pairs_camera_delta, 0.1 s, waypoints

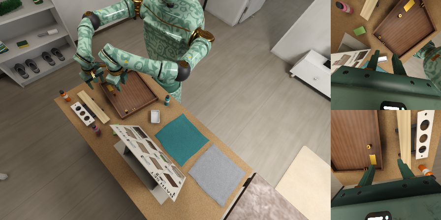R -408 -156 926, -9 45 89, -69 61 -38, 64. L -225 -125 791, -7 41 91, 36 -84 40, 36. Base. Camera 1745, 10 -46 -88

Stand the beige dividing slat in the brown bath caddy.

R: position x=-2 y=+10 z=+19 rotation rx=-0.9 ry=+0.0 rz=+0.2 | L: position x=-2 y=+12 z=+24 rotation rx=-0.3 ry=-0.4 rz=-0.2 | base forward=+0 left=+0 turn_left=+0.0
